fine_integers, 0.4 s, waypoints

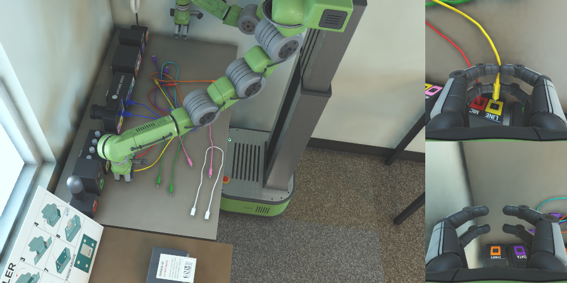R 443 -267 74, 0 0 -100, 0 100 0, 21, tips 18 -18 131, 18 18 131, -18 18 131, -18 -18 131. L 535 439 23, -3 -26 -97, -1 97 -26, 0, tips 19 11 129, 18 -1 131, -18 -9 128, -18 11 130. Base. Camera 238 1164 1337, 0 -57 -82, -99 -11 8
44313,-26667,7424,1,31403,-3,2083,1842,-1841,13057,1842,1842,13070,-1842,1842,13070,-1842,-1842,13072,53453,43914,2303,72,-30849,4057,0,1928,1057,12916,1842,-140,13113,-1842,-889,12829,-1842,1075,12991,0,0,0

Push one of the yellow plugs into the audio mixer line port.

44300,-26656,7434,1,31402,4,2058,1842,-1835,13057,1842,1803,13017,-1842,1803,13017,-1842,-1804,13019,53580,43814,2329,159,-30754,4067,0,1860,-948,11405,1842,2973,9898,-1842,2197,10517,-1842,-2223,10285,16,0,-2
